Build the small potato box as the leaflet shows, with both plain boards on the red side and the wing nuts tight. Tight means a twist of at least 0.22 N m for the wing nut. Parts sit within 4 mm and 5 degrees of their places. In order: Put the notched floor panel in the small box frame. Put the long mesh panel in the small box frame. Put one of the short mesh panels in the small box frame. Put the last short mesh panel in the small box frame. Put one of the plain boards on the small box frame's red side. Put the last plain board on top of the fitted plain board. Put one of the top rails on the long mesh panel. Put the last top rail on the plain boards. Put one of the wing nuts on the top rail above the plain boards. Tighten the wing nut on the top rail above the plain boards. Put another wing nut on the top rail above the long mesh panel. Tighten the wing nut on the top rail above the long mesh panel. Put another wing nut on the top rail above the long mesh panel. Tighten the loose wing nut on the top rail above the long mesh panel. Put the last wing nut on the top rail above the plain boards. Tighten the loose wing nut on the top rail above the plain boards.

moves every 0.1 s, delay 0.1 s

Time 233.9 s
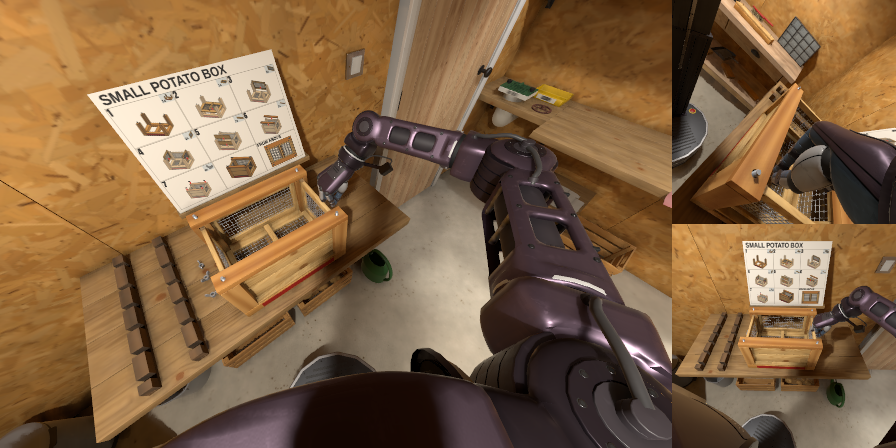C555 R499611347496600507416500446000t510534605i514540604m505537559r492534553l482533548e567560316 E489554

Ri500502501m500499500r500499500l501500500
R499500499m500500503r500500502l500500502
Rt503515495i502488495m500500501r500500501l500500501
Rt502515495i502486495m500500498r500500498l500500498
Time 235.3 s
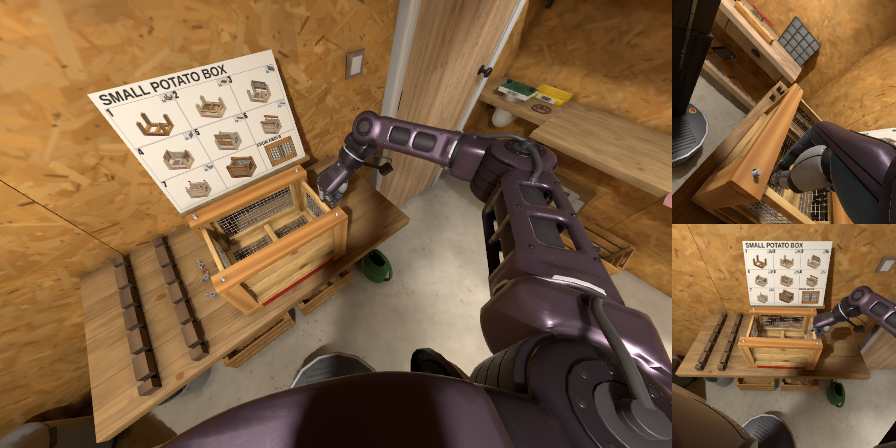C555 R499612347496600507416501446000t511533605i514542605m505536562r492533555l483533550e567560316 E489554

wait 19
Rt502504499i500499500
Rt502505499
Rt502509497i501494498m500500499
Rt502512496i501490496m500500498r500500499l500500499
R494491499501500499500t502507498i501494498
R485481499502500499500t502495500i499506501m500500499
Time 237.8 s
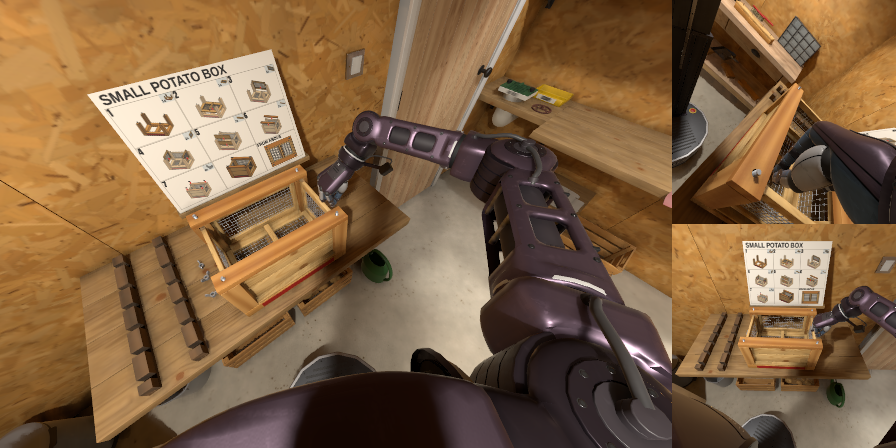C555 R497609347497600508416502447000t510535605i514543605m505537561r492533554l482533549e566559316 E489554

R468482500505500497500t502484500i498519501m500500501r500500501l500500501e478484509
R451490501507500495500t502482500i499518500m500500502e462485512
R440495502508500494500i499514499e449489512
R437497502509500494500e443490509
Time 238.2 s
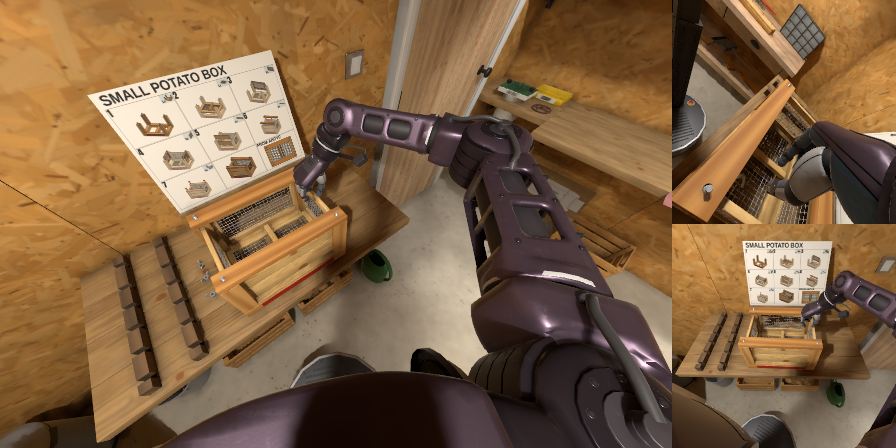C555 R476605349505598517416513447018t512518605i513560605m505536562r492533555l482533550e551554321 E489554

R443497501509500494500e445491505
R451496500508500495500i500501500e449493500
R462497500506500497500e460495497
R474498500504501498500
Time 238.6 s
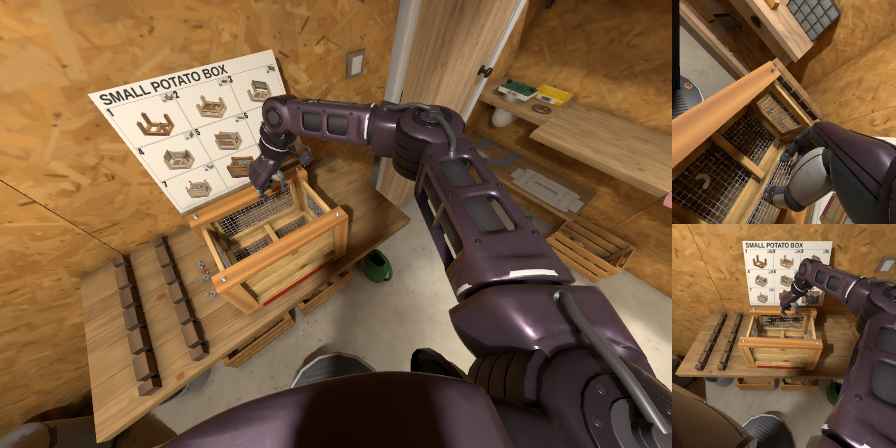C555 R457604350511596527417524449020t512516605i513562605m505536562r492533555l482533550e530550322 E489554

R485499500
R494500500501500500500
R499500499
R500499499501500500500
